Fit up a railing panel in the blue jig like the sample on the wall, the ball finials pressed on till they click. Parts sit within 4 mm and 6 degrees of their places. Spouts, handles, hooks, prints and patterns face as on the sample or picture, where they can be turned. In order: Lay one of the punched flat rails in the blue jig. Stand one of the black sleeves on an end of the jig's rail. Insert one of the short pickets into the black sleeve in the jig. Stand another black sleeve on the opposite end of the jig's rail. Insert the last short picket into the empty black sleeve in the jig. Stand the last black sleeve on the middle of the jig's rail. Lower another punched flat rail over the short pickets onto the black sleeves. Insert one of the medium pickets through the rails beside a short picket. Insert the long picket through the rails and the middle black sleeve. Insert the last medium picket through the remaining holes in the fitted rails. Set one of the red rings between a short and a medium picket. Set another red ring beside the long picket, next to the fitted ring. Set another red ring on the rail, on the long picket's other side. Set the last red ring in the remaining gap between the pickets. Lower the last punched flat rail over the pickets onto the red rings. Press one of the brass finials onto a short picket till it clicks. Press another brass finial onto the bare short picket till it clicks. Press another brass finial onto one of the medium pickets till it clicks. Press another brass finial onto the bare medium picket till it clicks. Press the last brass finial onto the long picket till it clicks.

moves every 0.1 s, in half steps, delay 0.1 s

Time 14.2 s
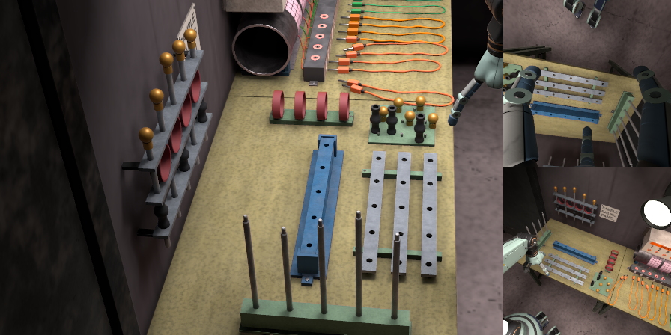C539 R591750587500600500453500412142t500418647i571541647m429541647e671651591

hold
R498492498
R495476495
R496468497
R504466503
R505474505
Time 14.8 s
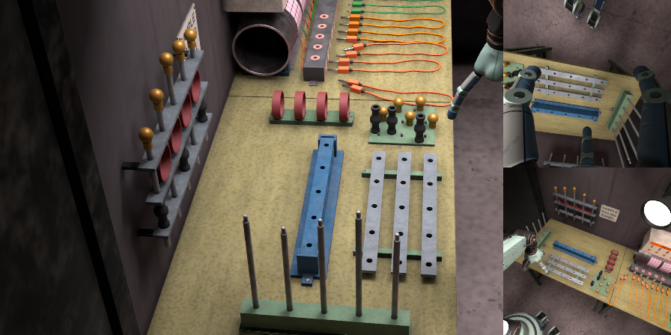C539 R591744587500600500453500412142t500418647i571541647m429541647e673651592

hold
hold
hold
hold
hold
B503503504
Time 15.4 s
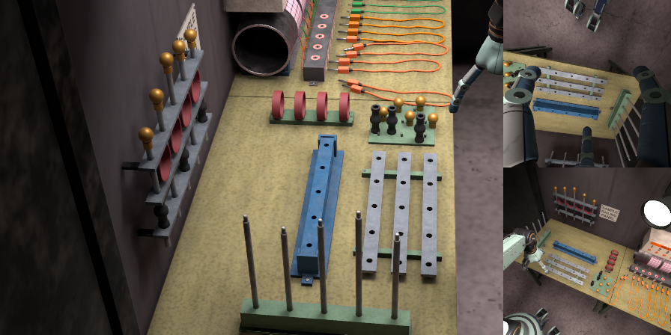C539 R591743587500600500453500412142t500418647i571541647m429541647e673651592

B508509510
B514516516
B519522522
B523526527
B526530532
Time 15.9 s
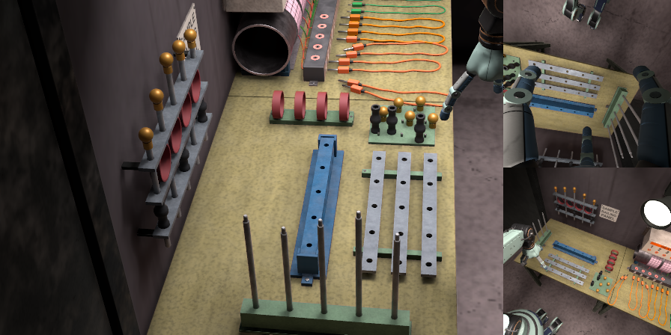C539 R582743579500600500458500409142t500418647i571541647m429541647e662651587

B527533534
B529536537
B531536538
B531536538
B530535537
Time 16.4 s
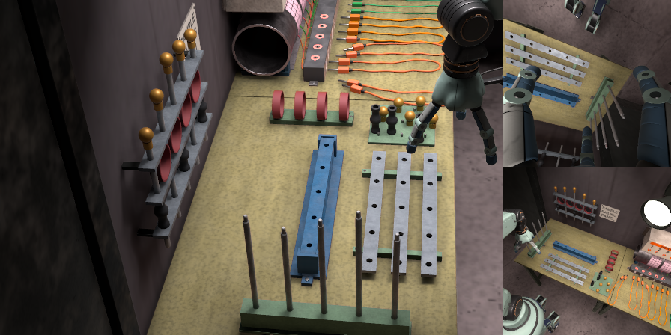C539 R560743554500600501472501404142t500418647i571541647m429541647e639651575

B527532534
B524529531
B521525525
B517520520
B512514515
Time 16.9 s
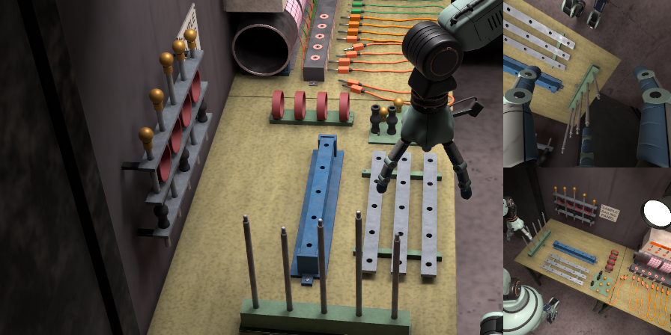C539 R546743533500600501483501402142t500418647i571541647m429541647e623651563

B507508509
hold
hold
hold
hold
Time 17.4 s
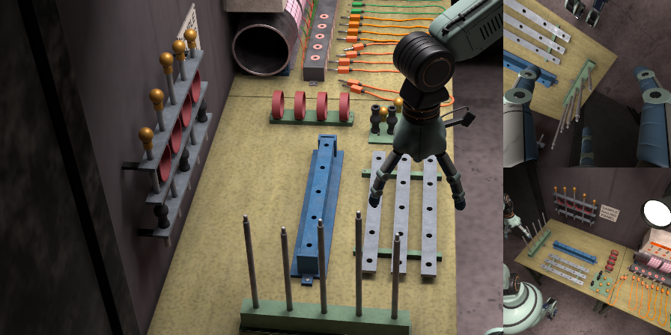C539 R545743531500600500484500401142t500418647i571541647m429541647e621651561

hold
R498510512500506500500t500509500i492495500m508495500
R498522526500514500500t500512500i490494500m510494500
R494534540500522500500t500511500i491495500m509495500
R492544551500530500500t500508499i491495499m509495499
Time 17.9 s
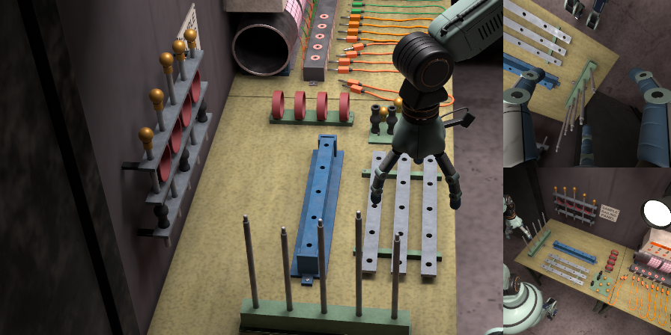C539 R544747536500600500475500403124t500430647i561535647m439535647e620651561

R491550561500534500500t500506500i491495500m509495500
R492554566500536500500t500505500i491495500m509495500
R492554568502538500500t500506500i490494500m510494500
R492554566502538500500t500507500i490494500m510494500
R492554564502536500500t500508500i490494500m510494500
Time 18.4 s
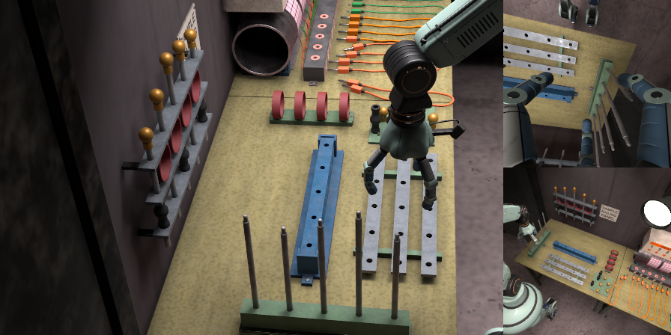C539 R542760552501600500446500416098t500439647i548528647m452528647e615652560

R492554566502536500500t500508500i490494500m510494500
R492554566502536500500t500508500i490494500m510494500
R492554568502536500500t500508500i491495500m509495500
R492554566502536502500t500509500i495498500m505498500
R492556566500536502500t500512500i497498500m504498500
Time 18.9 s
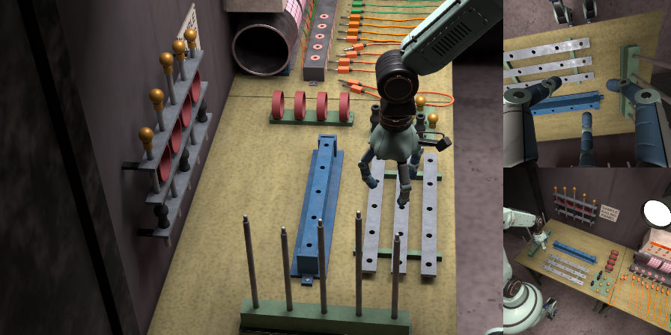C539 R540775570501600500421501439068t500452647i534519647m466519647e603655563

R492556566500538500500t500501499i498499499m502499499
R490554567502538500500t500504499i492495498m508495498
R490554565502536500500t500505500i499500500m500499500
R492554566502536500500t500504501m499501501
R492554566502536500500i502501501m498501501
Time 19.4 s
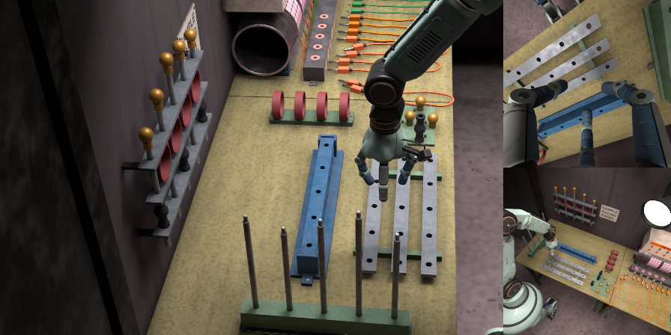C539 R538790588501600499405501470054t500462646i529517646m471517646e589661571

R492554566502536500500t500502500i502501500m499501500
R492554566502536500500i501500500
R492552564502536500500
R491550557500532500500
R493546547500526502500
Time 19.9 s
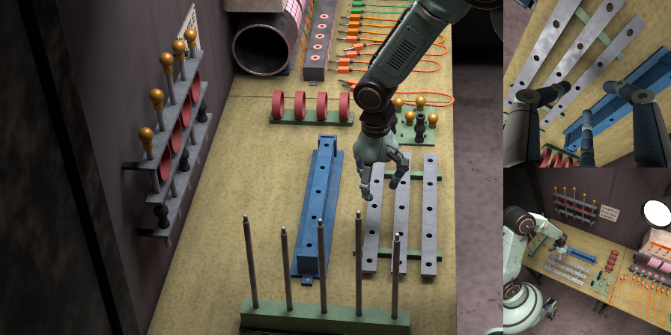C539 R536805605501600500400501504056t500464647i531518647m469518647e577671583

R497542532502518500500
R499538518502510500500
R499530508500504500500
R499522504
R500512500
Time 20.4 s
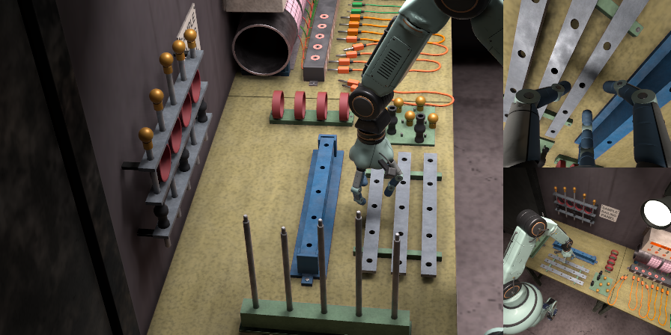C539 R535815612501600499401501516056t500464647i531518647m469518647e571678588

R500506500
hold
hold
hold
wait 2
R501516504502502502500
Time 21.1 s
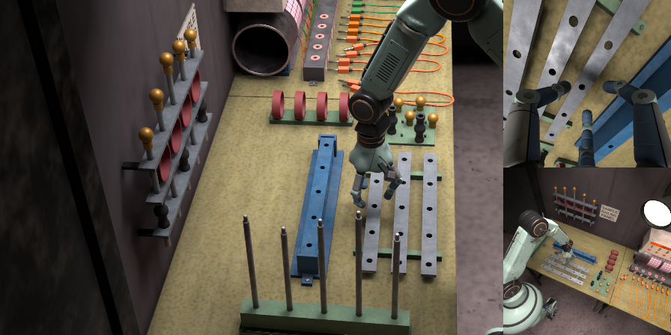C539 R535817612501600500401501516056t500464647i531518647m469518647e571678588

R503532509
R503540509
R501536506
R502528502
R500518500
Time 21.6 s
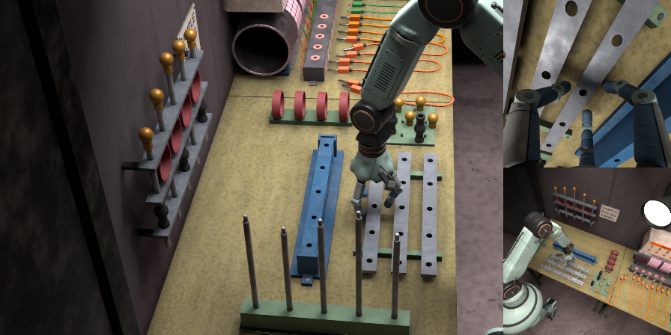C539 R536826614500600500401500517056t500464647i531518647m469518647e567684592

R500508500
hold
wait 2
Rt500505502i494497500m506497500
Rt500508501
Rt500513497i494497500m506497500
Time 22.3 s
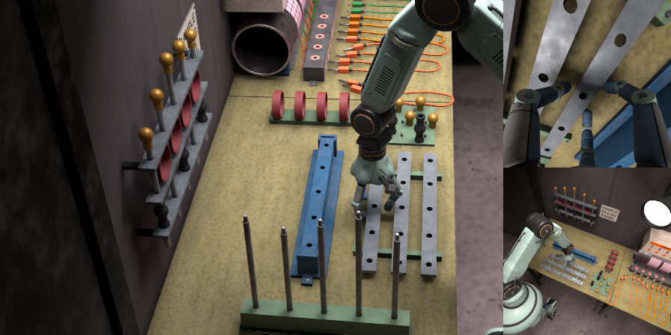C539 R536827614500600500401500517048t500468648i528516647m473516647e566685592

Rt500515496i495497500m506496500
Rt500515495i494496500m505496500
Rt500515494i494495499m505494499
Rt500516493i494492498m506492498
Ri493490497m506489497
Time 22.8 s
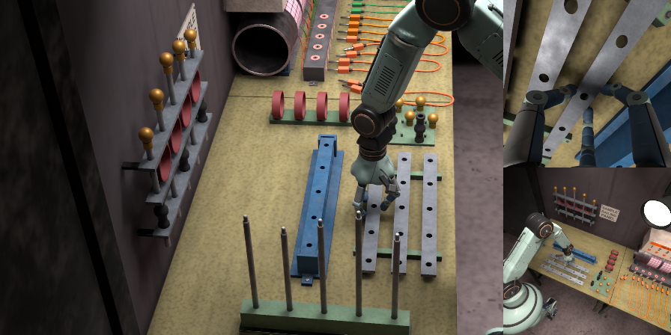C539 R536827614500600500401500517041t500474647i525517648m475517648e566685592

Ri494488497m506488497
hold
hold
R500484500
R498464500
R492442501
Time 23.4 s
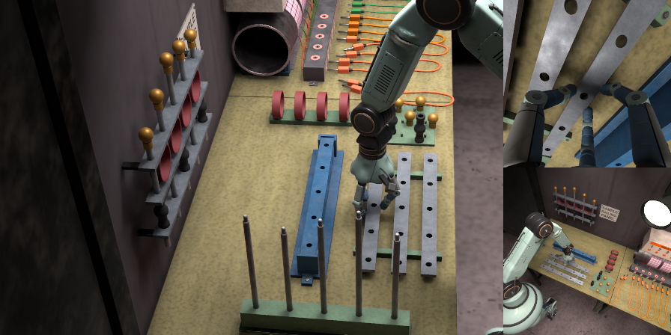C539 R535824614500600500401500517041t500474646i525516648m475516648e568683591

R479424503
R450436509
R423458513
R411476515
R413484515
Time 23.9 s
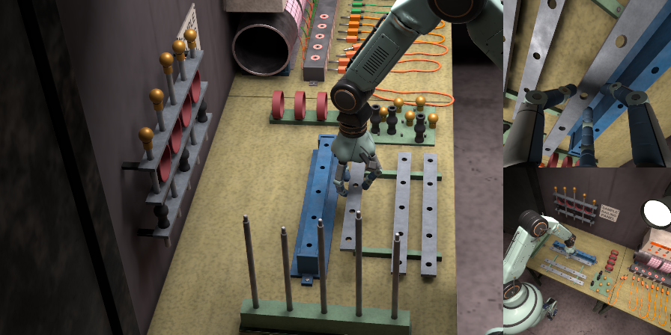C539 R518810617500600500401500517041t500474646i525516648m475516648e569681588

R425488513
R440492509
R454500507
R471506506
R485508504
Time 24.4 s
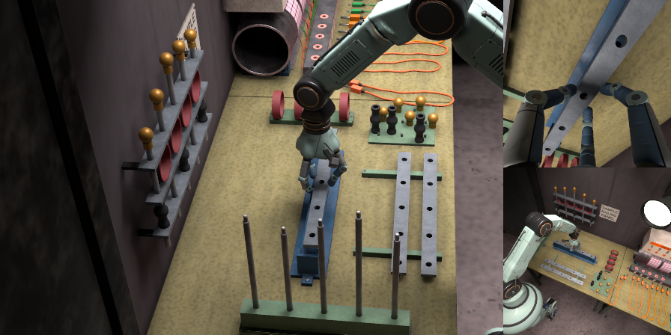C539 R505811619500600500401500517041t500474646i525516648m475516648e562689589

R494508501
R498506500
hold
R502498500
hold
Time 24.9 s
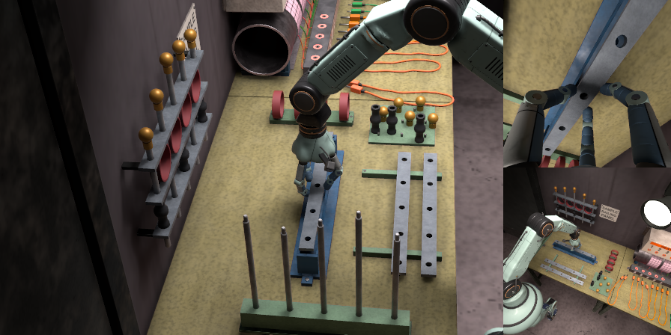C539 R504813619500600500401500517041t500474646i525516648m475516648e561690590

hold
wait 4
R502502500502500502500
R502508500501500506500
R502510500501500506500
R500506500
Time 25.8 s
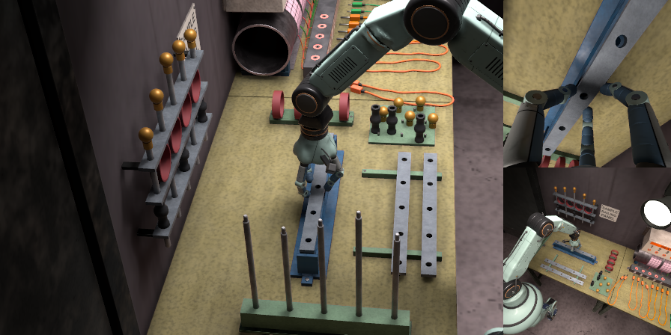C539 R504815619497600501401497517041t500474646i525516648m475516648e561690590

R500502498
hold
R502496500
hold
hold
hold
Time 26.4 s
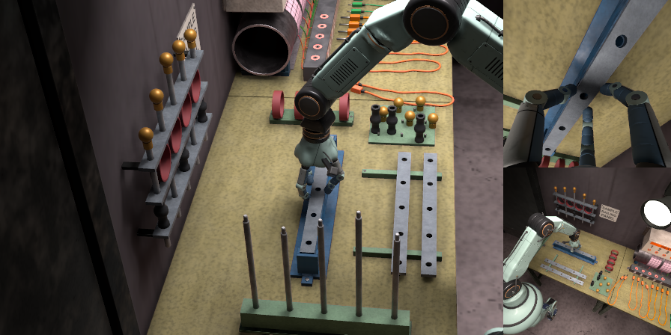C539 R504816619496600501401496517041t500474647i525516648m475516648e561691590

R500500500t500508497i499499499m501499499
R500502500t500501500i499500500m501500500
Rt500498500i502501500m498501500
Rt500496500i504501500m496501500
Rt500492499i507502499m493502499
Rt500492500m494501499
Rt500496500i503500499m498500499
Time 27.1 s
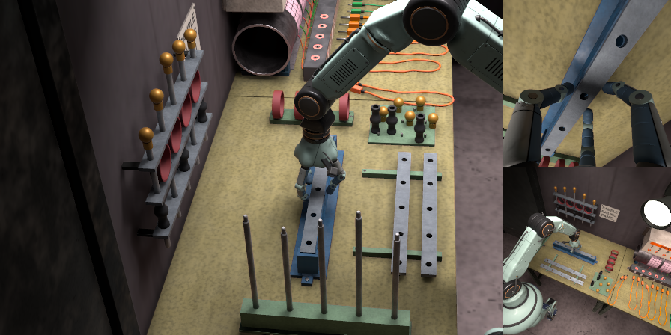C539 R504816619496600501401496517055t500466646i531519647m469519647e560691590

Ri500499499
R500490500t500505500i495496499m505497499
R500474500i495497500
R508462511500504500500t500505500m504497500
R520458531500510500500t500502500i498499500m502498500
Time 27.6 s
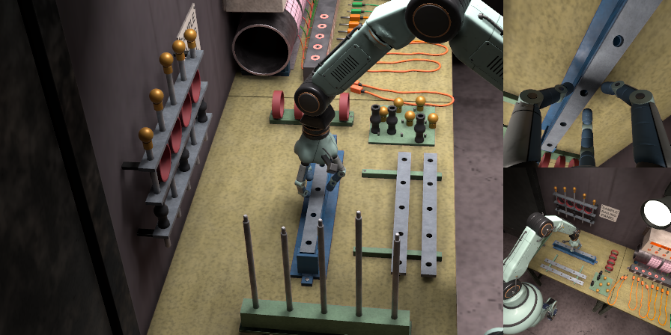C539 R506810621496600501402496519045t500470646i527516647m473516647e563688590

R532464553500518500500t500507498i491495497m509495497
R543478573498526500500t500502499i496498499m503498499
R550488584498530498500t500499501i500500501m499500501
R552492587500532498500
R552492587500532498500t500498501
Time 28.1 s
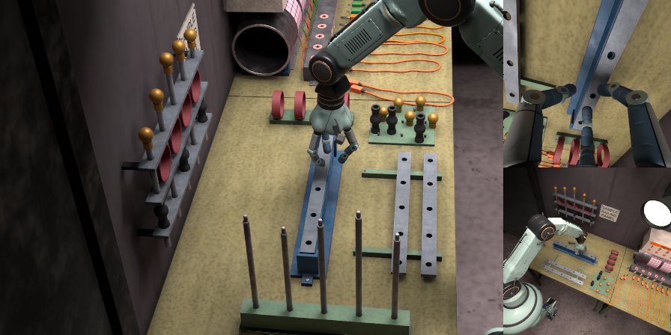C539 R517805640497600501409497541040t500471647i524514647m475514646e570685598

R552490585498530498500
R553490587498530498500
R553490587500532498500
R552490587500532498500
R552490587500530498500
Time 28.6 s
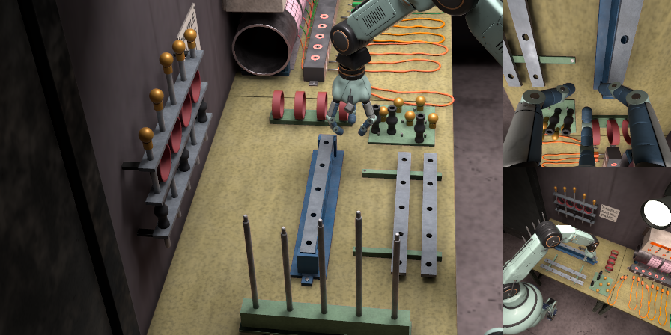C539 R531803663499600500425499566042t500471647i525514647m475514647e577687610

R552490587500530498500
R550492583500530498500
R545494576500528498500
R539496565500524500500
R529506547500516500500
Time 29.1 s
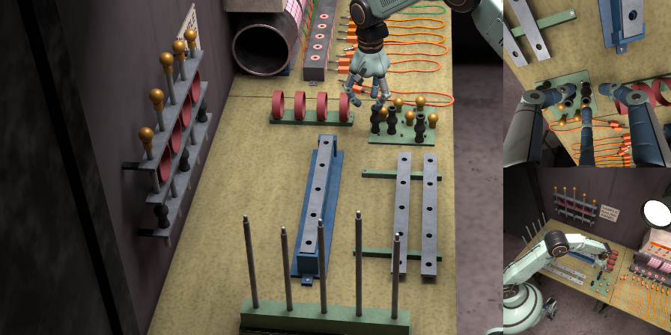C539 R544801684500600500445500583042t500471647i525514647m475514647e583693621

R518518531500510498500
R509524518500506498500
R503520507
R500514502
R500508500502500500500
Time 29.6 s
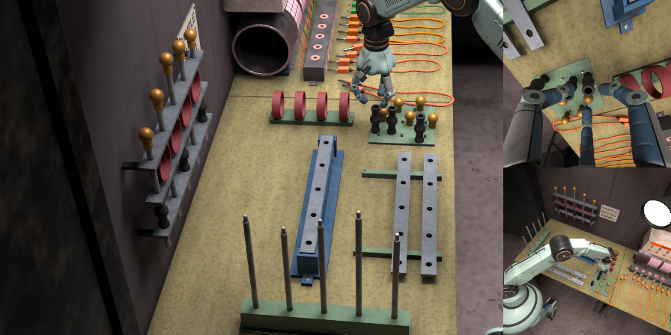C539 R547806689501600500449501586042t500471647i525514647m475514647e583697625

R500504500
hold
hold
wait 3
R500518502t500506500i495497500m505498500
R500534502
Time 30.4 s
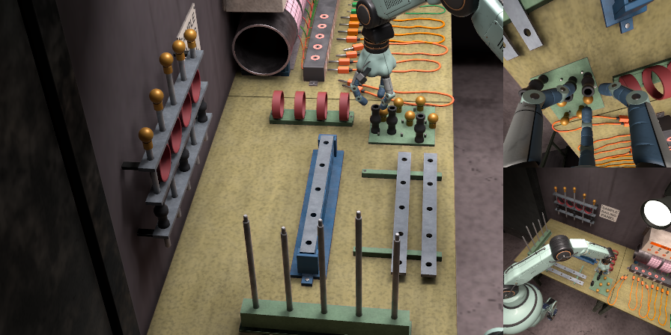C539 R547807689501600500449500586039t500472647i524514647m475514647e583698625

R500540502t500506500i495497500m505497500
R500534502t500506500i495497500m505497500
R500526502t500505500i495497500m505497500
R500514502t500506500i495497500m505497500
R500506500t500506500i495497500m505497500
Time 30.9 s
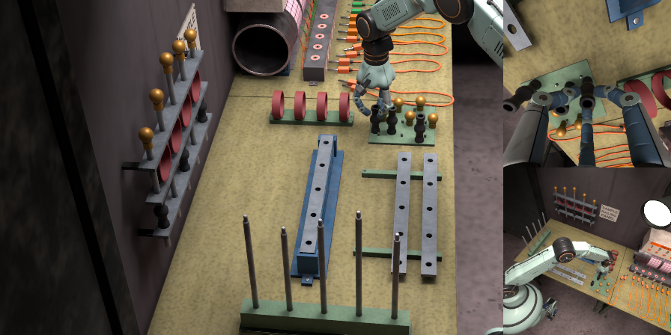C539 R547815690501600500449500586022t500482647i516509647m483510647e581703627

Rt500501499i498499499m502499499
Rt500504498i494496497m506497497
Rt500507496i490494494m510494494
Rt500509496i488493494m512493494
Ri488494494
R500498500
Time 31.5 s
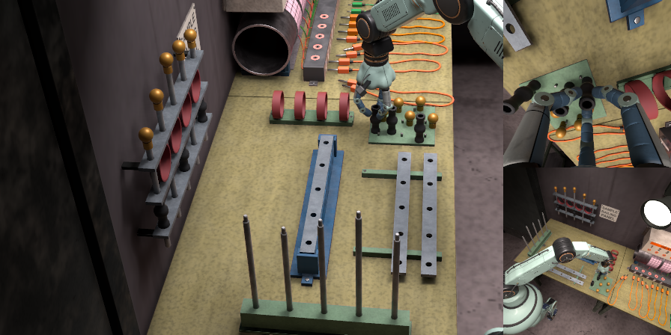C539 R547815689501600500449500586019t500483646i515508647m484509646e581703627

R500484500
R500464500
R500436498
R496422489500498500500
R482440457500492500500
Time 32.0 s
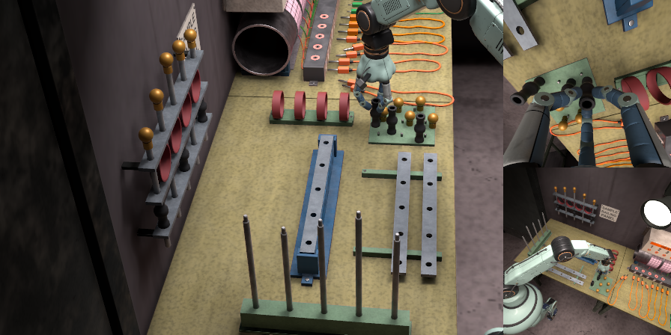C539 R546806689500600501449500586019t500483646i515509647m484509646e583695623

R467472422498484500500
R460488407498480500500
R458492403500478500500
R460492403500478500500
R460492403500478500500
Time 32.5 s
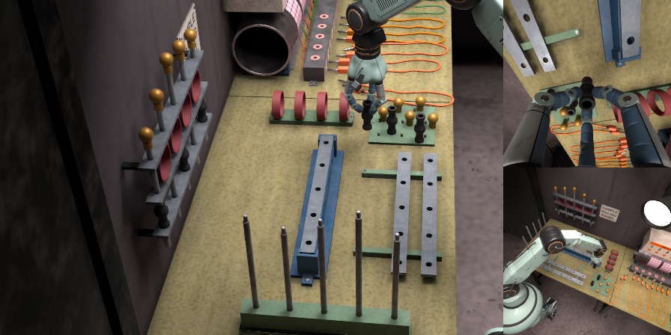C539 R536799665500600501434500575019t500483646i515509647m484509646e579684609

R460492407498480500500
R460494407498480500500
R460494405498480500500
R460492403498478500500
R460492405500478500500
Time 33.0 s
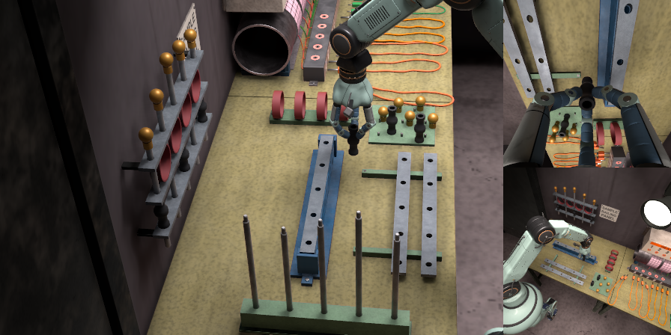C539 R526797641501600500422500562019t500483646i515509647m484509646e576678596

R460494405500480500500
R458492403498480502500
R460492407498480502500
R462492407498478500500
R460492405500478500500
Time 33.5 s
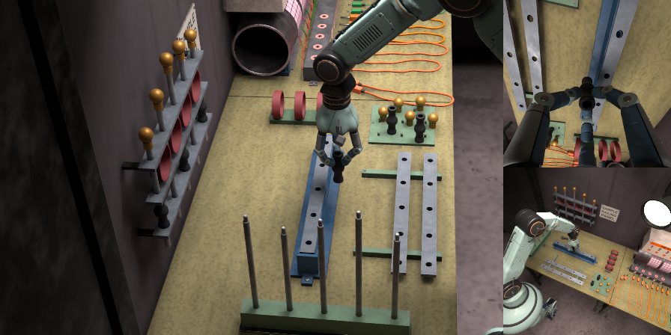C539 R515796615500600501411500546019t500483646i515509647m484509646e572675583

R460494407500480500500
R460494405498480500500
R460494407498478500500
R463494411500480500500
R467496422500484502500
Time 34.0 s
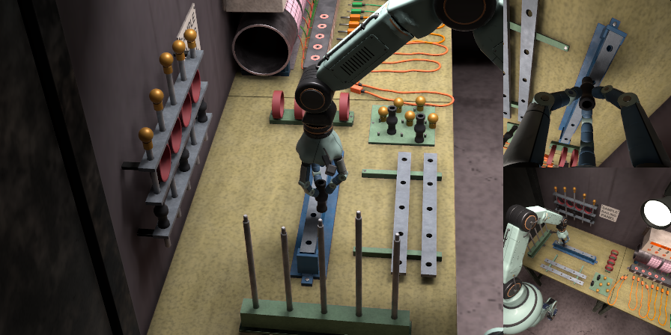C539 R504794589501600501404500527019t500483646i515509647m484509646e568676572

R473500435498486502500
R483512455498490500500
R488522472498494500500
R494522487i489493494m511494495
R498516498
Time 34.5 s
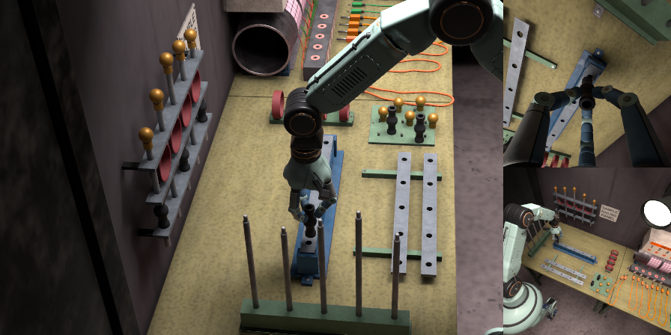C539 R498798576500600500401500517019t500483646i515509647m484509646e564679567

R500510500
R500506500
hold
hold
hold
